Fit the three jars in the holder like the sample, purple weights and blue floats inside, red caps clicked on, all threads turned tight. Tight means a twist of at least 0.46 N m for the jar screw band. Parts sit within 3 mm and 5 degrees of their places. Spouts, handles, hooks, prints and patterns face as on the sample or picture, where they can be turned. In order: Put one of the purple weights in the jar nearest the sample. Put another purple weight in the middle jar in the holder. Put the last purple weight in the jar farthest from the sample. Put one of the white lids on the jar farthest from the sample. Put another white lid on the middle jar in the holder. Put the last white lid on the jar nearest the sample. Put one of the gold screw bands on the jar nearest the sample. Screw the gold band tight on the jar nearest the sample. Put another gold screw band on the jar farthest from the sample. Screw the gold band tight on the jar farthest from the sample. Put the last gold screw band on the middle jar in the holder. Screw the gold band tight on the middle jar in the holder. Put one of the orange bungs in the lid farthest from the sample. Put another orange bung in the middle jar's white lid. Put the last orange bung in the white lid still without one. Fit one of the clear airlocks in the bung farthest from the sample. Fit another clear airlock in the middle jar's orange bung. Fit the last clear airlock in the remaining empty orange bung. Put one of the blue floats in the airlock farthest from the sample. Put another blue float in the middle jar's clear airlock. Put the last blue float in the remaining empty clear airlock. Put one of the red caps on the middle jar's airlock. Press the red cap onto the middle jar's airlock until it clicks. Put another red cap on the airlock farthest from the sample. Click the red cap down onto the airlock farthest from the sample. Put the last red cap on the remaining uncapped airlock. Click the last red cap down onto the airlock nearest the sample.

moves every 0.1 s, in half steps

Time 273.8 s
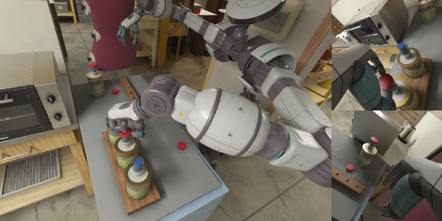C540 R452605536500600501414500449047t522524653i534591655m509592655e543576637 L477617351498600501595502470025t524474633i525411636m508445581e610580313

Lt500502500m500500503
Lm500501507
L500498500m500501509
L500484500m500500507
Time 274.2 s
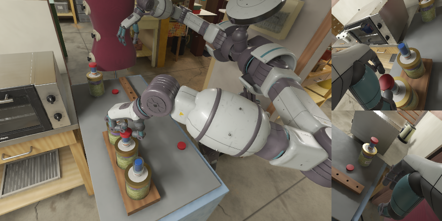C540 R452605536500600501414500449047t522524653i534591655m509592655e543576637 L477617351498600501595502470028t524476633i524408636m508446587e610580313

L500472500t500499500i500501500m500499506
L500474500t500496500i501504500
L500488500t500492500i501508500m500500502
Lt500490500i501510500
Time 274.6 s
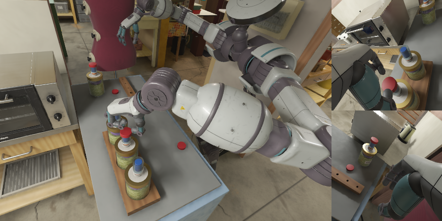C540 R452604536500600501414500449047t522524653i534591655m509592655e543576637 L477612351498600501595502470023t524472633i525412636m508445593e609579313

L499500498t500490500i501511500
Lt500493500i501506500
Lt500495500i501505500
Lt500500499i500501500
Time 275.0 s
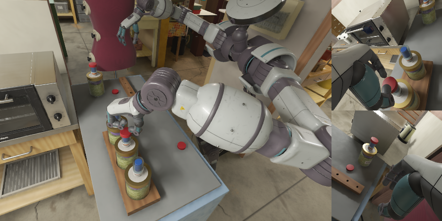C540 R452605536500600501414500449047t522524653i534591655m509592655e543576637 L477612351498600501595502470009t524463634i526421636m509446593e609579313

Lt500503499i501506498m500500499
L500502500t500504500i500502500m500500501
Lt500499500i500501500m500500501
L500504500t500496500
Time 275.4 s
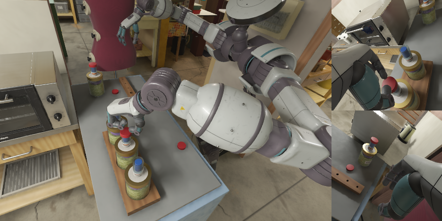C540 R452605536500600501414500449047t522524653i534591655m509592655e543576637 L477613351498600501595502470008t524464633i527425635m509446593e609579313

L500506500t500495500
L500514500t500496498i500504498m500500498
L500518500t501492497i502509496m500501496
L500520500t500499500i500499500m500500499
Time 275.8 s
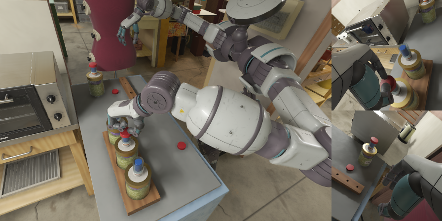C540 R452605536500600501414500449047t522524653i534591655m509592655e543576637 L477615351498600501595502470000t524458632i527428634m509446592e610580313

L500522500m500500501
L501526502t499504503i498493503
L500532500t499506504i498493504
L499532498i498492505
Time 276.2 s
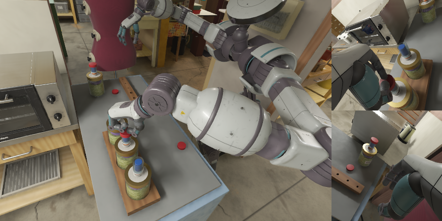C540 R453604536500600501414500449047t522524653i534591655m509592655e543576637 L477616351497600501595503470000t524455630i527428632m509446592e610581313

Lt499508505i498492505
R494502496 L497532499t500509506i498491505
Lt500511507i498490506
Lt500513507i498488506
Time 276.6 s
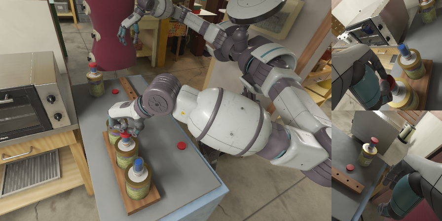C540 R453604536500600501414500449047t522524653i534591655m509592655e543576637 L477616351497600502595503470000t524455630i527428633m509446592e610581313

Lt500518507i497483506
Lt500524506i496478505
Lt500527505i496474504
L499536496t501528503i496473503
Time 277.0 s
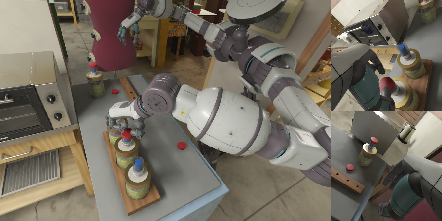C540 R453604536500600501414500449047t522524653i534591655m509592655e543576637 L477616351498600501595502470028t523474632i524404637m509446592e610581313

Lt503523503i499491499e504502499
Re500500500 L497528499t504516502i501505498
L496510500t505506501i502511499
L494486502i501508499
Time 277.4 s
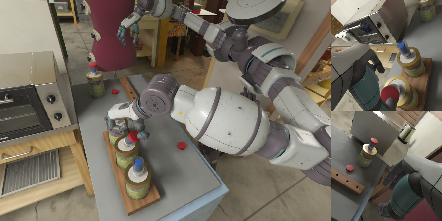C540 R452604535500600501414500449047t522524653i534591655m509592655e543576637 L477617351499600501595501469047t526493635i524406636m509446592e609579313

L500482500t503497500
L504482500t501491500
L512488498t499487499
L518492496t498488499
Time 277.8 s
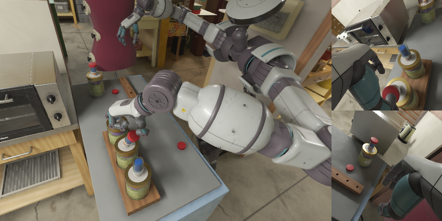C540 R452604536500600501414500449047t522524653i534591655m509592655e543576637 L478614351498600501595502470035t527483635i524408635m509446592e610579313

L523498493t498491498
L527500492499500498500
L525502493
L519506495t499499500
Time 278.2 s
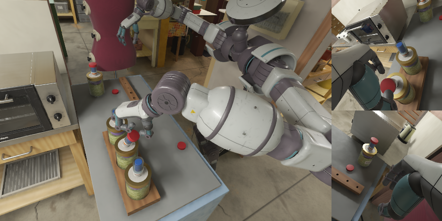C540 R452604535500600501414500449047t522524653i534591655m509592655e543576637 L483614350499600501595501469029t525476633i524408635m509446592e615579312

L511512496497500499500
L504514499
L500516500
L500518500
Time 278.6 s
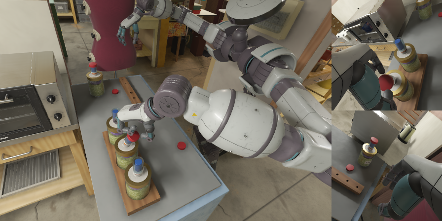C540 R452604535500600501414500449047t522524653i534591655m509592655e543576637 L484617349499600500595501470028t524476633i524408635m509446592e617580312

L500520500
L500518500
L500510500
hold
Lm500500501
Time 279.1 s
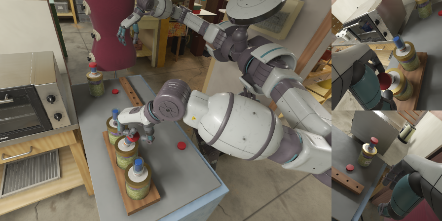C540 R452604535500600501414500449047t522524653i534591655m509592655e543576637 L484619349499600500595501470028t524476633i524408635m509446592e617581312

hold
Lm500499502
L498504501503500507500
L496504501506500515500
L497506499507500519500
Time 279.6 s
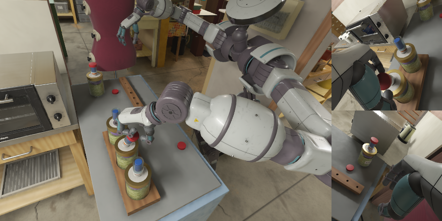C540 R452605535500600501414500449047t522524653i534591655m509592655e543576637 L484619349494600502595507470029t524476633i524408635m509445593e620582311

L497506499508500521500
L497506499508500521500
L497504499508500521500
L496504500507500519500
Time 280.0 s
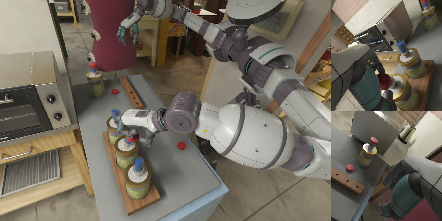C540 R452604535500600501414500449047t522524653i534591655m509592655e543576637 L483620349479597506593522470029t524476633i524408635m509445593e627584311

L496504501507500519500
Lm499501501
L499502498
L500502500501500502500m500501500
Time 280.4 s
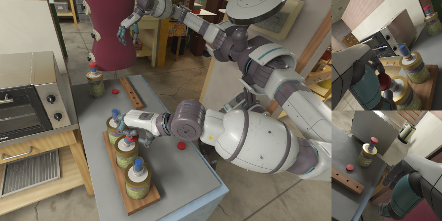C540 R452604535500600501414500449047t522524653i534591655m509592655e543576637 L482620349471595509591531471029t524476633i524408635m508446594e631585311

hold
hold
L499502498503502503500
L499500498505502509500
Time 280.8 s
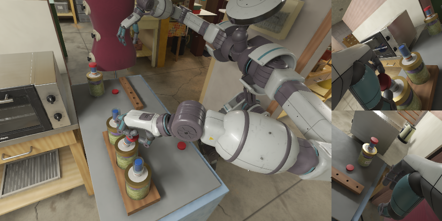C540 R452604536500600501414500449047t522524653i534591655m509592655e543576637 L482620349469595510590533471028t524476633i524408635m508446593e632585311

L501500497507502512500
L503498497507504512500m500499499
L503498497509504512500
L501496497509504512500
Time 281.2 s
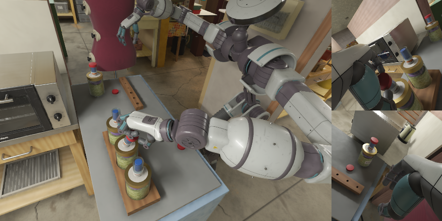C540 R452604535500600501414500449047t522524653i534591655m509592655e543576637 L482619349461591516586542471029t524476633i524408635m508445593e636586311

hold
L499500498
hold
Lt500499500i500502500
Lt500496500i501505500
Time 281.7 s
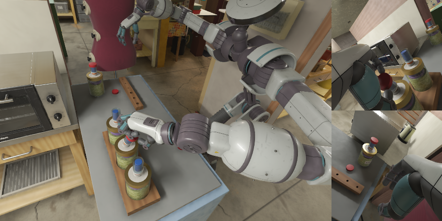C540 R452605535500600501414500449047t522524653i534591655m509592655e543576637 L482619349459589518584545471028t524476633i524408635m508445592e637586311

Lt500495500
Lt500495500i501505500
Li501505500
Lt500501500i500501500
Lt500499499i500502499m500500499
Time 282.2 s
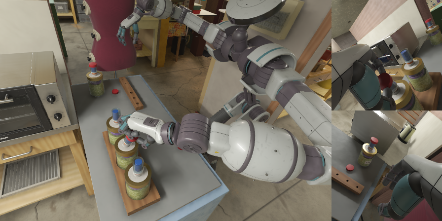C540 R452604535500600501414500449047t522524653i534591655m509592655e543576637 L482619349459589518584545471022t524472633i525413636m508445592e637586311

Lt500496499i500504498m500501496
Lt501495499i501505498
Lt501494499i501507498m500500496
Lm500500496
Lm500500496
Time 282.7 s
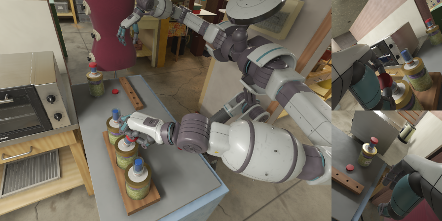C540 R452605535500600501414500449047t522524653i534591655m509592655e543576637 L482619349459589518584545471020t525470633i525415635m508446587e637586311

Lt500494498m500500496
Lm500500496
hold
Lm500500496
hold
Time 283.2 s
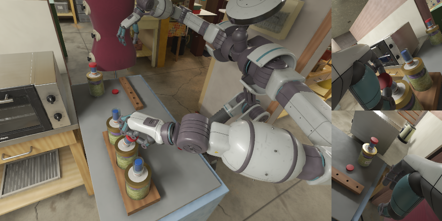C540 R452605535500600501414500449047t522524653i534591655m509592655e543576637 L482619349459589518584545471019t524470633i525414635m508446580e637586311

hold
L498498501499500496500m500498499
L494496502496500491500
L493496503492500486500
